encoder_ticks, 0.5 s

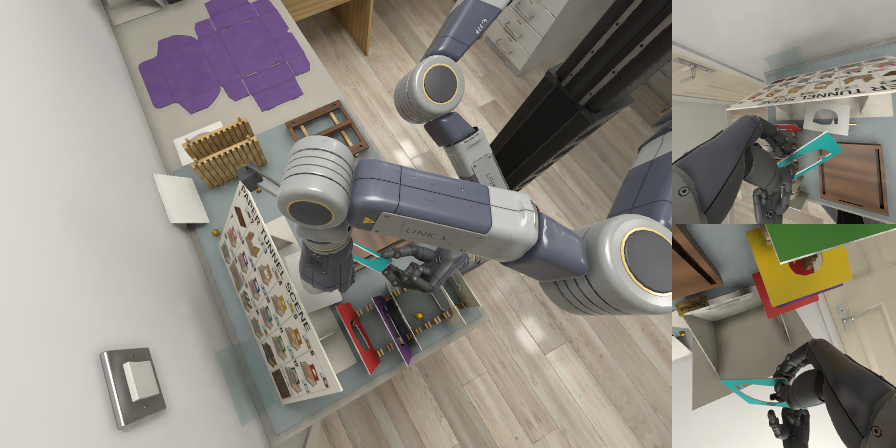R joints -35 72 -113 58 6 -100 -3, 503 136 234, 76 -60 26, 64 60 -47, 0, tips 15 40 123, 24 51 124, 7 52 124, -10 43 56, -22 41 51. L joints 9 96 -83 47 79 -104 69, 585 97 311, -48 -16 -86, -69 -54 48, 18, tips 15 -30 124, 23 -63 126, 6 -63 125, -10 -40 66, -21 -39 60. Torso joints 654. Base. Camera 640 211 813, -14 -30 -94, -89 46 -1
1655,2867,765,2711,2117,905,2017,0,15,40,123,24,51,124,7,52,124,-10,43,56,-22,41,51,2155,3137,1102,2582,2948,866,2828,18,15,-30,124,23,-63,126,6,-63,125,-10,-40,66,-21,-39,60,654,0,0,2048

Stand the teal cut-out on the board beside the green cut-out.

1655,2867,765,2711,2116,905,2018,0,16,58,116,20,38,118,5,42,118,-11,42,56,-21,41,51,2158,3134,1102,2589,2947,867,2832,8,15,-35,124,23,-57,126,6,-58,125,-10,-40,66,-21,-39,60,654,0,0,2048
